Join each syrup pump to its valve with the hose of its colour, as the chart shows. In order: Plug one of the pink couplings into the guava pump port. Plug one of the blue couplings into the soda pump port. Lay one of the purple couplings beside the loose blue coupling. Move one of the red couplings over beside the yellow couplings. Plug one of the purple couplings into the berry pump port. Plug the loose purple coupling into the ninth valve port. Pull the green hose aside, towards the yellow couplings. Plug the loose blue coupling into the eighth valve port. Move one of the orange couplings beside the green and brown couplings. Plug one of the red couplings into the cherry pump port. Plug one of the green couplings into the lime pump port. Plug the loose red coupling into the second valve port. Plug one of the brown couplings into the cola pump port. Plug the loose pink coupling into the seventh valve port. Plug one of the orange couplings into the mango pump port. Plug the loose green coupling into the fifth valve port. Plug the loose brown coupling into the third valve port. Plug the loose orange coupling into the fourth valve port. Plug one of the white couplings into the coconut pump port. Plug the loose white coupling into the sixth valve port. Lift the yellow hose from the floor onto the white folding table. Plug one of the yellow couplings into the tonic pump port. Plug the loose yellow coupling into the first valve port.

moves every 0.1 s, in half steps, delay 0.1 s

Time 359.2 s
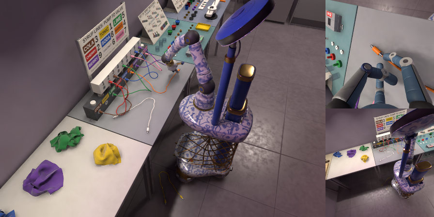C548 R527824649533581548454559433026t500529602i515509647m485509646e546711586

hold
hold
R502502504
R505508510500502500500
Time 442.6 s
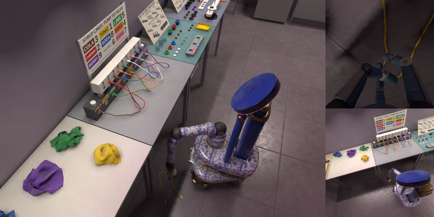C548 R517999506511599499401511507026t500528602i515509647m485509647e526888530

R451512582500490500500
R451512580499488501500
R456512574500490503500
R464510562501492501500
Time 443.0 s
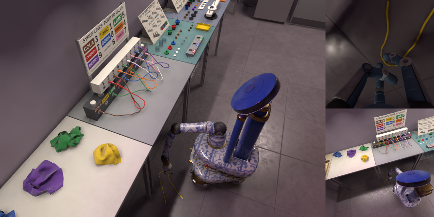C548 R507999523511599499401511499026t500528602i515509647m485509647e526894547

R473506546500494500500
R481504529500496500500
R491502513
hold
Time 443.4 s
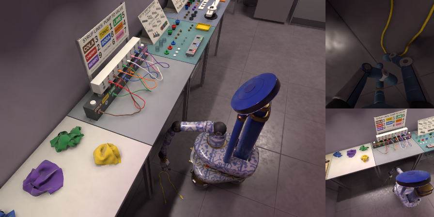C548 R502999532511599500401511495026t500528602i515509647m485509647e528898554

hold
R500500500
hold
hold
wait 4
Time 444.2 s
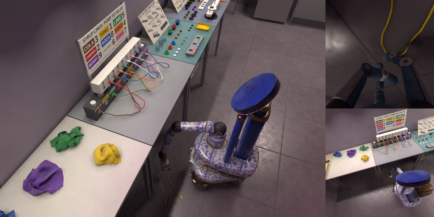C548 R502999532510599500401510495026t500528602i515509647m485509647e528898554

R500506497500506497500
R498514496500516494500
R497524492500530492500
R494530489500540489500
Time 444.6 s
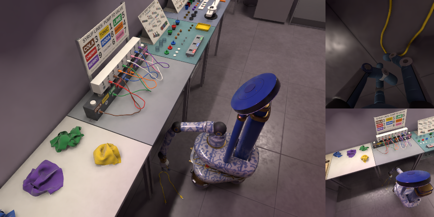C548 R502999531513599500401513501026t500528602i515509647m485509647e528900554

R495532490500538489500
R496530493498530493500
R496526496498518496500
R499522499
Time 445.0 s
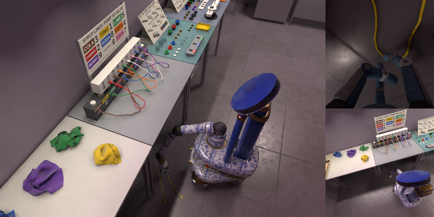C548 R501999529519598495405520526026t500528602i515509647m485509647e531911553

R500518500500502500500
R500514500
R499510499
R500508500
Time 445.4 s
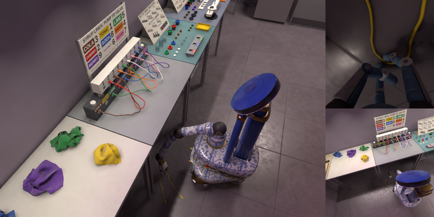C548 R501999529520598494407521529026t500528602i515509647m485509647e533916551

hold
Ri501500500
Ri501501500m500502500
Ri501502501m500503500
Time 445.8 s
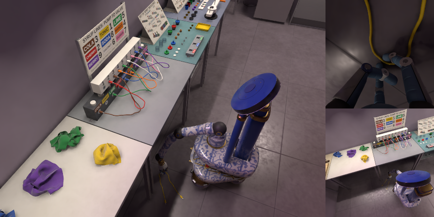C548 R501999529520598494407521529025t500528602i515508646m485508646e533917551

Ri491496500m509497499
Ri486493494m515493493
hold
hold
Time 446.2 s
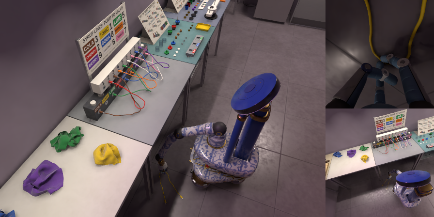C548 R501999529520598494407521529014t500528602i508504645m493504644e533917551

hold
hold
Rt500500499
Rt500500498
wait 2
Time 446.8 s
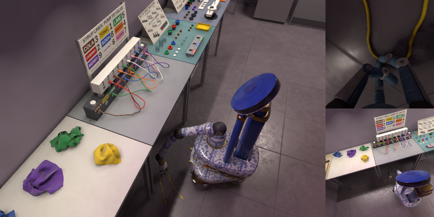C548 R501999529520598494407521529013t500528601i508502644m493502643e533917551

hold
R500494500t500500501
R501488499e499490510
R501480496t500500502
R504476487
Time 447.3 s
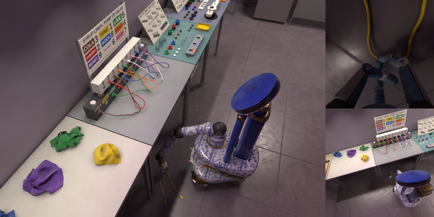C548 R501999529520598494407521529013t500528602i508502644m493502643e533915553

R508472474
R511470461t500500498
R515472446
R520476434
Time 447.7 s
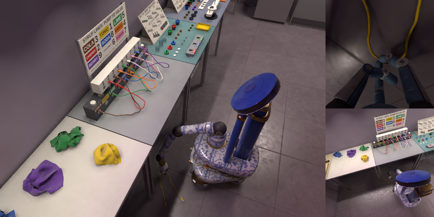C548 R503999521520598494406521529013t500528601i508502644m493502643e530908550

R523478426
R521478424
R520478423t500500501
R521478424
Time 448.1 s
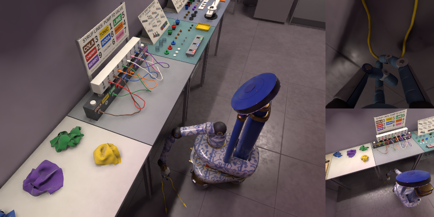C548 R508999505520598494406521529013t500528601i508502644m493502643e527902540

R524472427t500500502
R526464428e496466461
R527454433e496458463
R529448437t500500498e497452465
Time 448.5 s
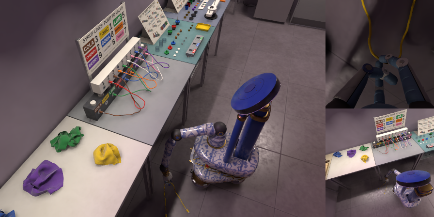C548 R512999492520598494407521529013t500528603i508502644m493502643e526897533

R527444438500500500500e500448462
R529442437t500499498e503446465
R530440438
R530440441
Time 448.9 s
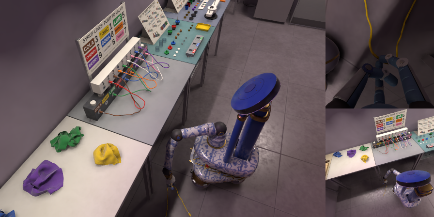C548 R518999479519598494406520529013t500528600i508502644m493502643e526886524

R528438444t500500501
R524436451t500501502
R521430462
R516428474
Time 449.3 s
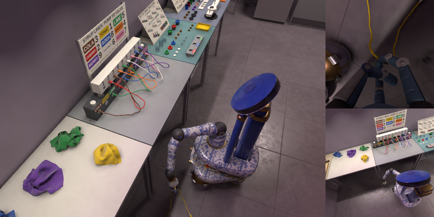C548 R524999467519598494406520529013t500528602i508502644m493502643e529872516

R512422484
R510420490t500499498e509442517
R508420494
R508420494
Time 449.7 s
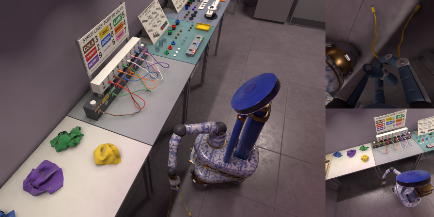C548 R526984464519598494406520529012t500528601i507502643m494502642e531862517

R508420494
R507422496
R507422496t500501501
R503424497
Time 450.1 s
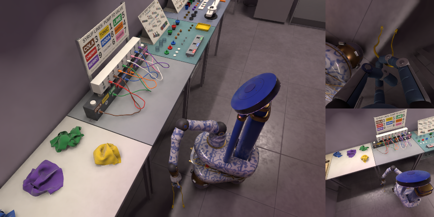C548 R528965463519598494406520529010t500528600i506502643m495502642e536846521

R503426497t500501502e518458522
R501428499e518462522
R500436500t500500501e518466519
R500446500t500499498e516474515
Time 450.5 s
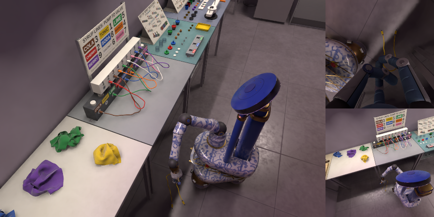C548 R528952463519598494406520529011t500529602i507502643m495501642e539839525

R500462500
R500476500
R500488500
hold
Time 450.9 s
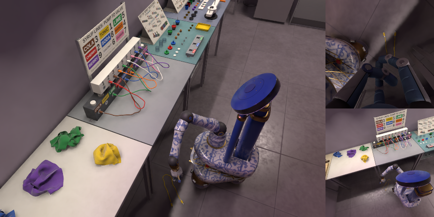C548 R529944463520598494406521529011t500528600i507502643m495501642e542835527

Rt500500501
hold
Rt500501502i505506503m495506504
Ri508507504m491507505
hold
Rt500500498m494503502
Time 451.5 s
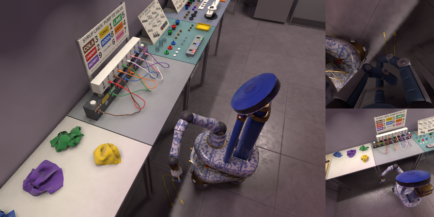C548 R529944463520598494406521529018t500528602i510506645m491505645e542835527

Rt500499498
hold
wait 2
Rt500500501
hold
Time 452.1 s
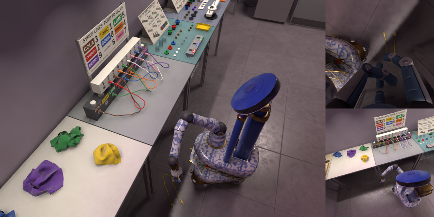C548 R529944463520598494406521529025t500528601i514508647m485508647e542835527

Rt500501502
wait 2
R497514500499506499500
R493532499498514496500
R487558496497524492500
R481580494495532490500
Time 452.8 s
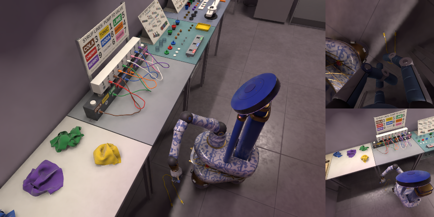C548 R528947463521597493408522533026t500529602i514508647m485508647e540837527

R477604495492540488500
R476620494491548486500e454596509
R473628494488552486500
R473628494485552489500
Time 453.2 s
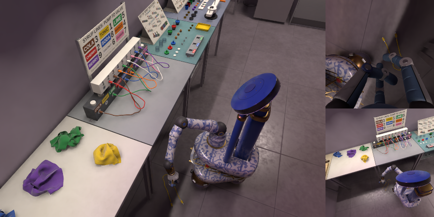C548 R523968461527595482423532556026t500529602i514508647m485508647e532853526

R473628497484552491500
R474628498484552491500
R474626498484550493500
R476622497484546496500
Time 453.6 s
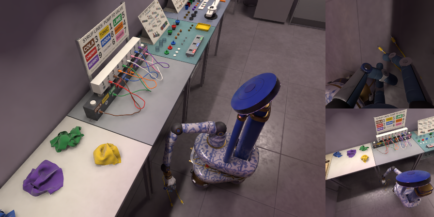C548 R518995459525589463452545575026t500529603i514508647m485508647e526877530

R480612498486538498500
R486600498489530498500e518608528
R491584497494520500500e520594513
R494574500496510502500e523576502
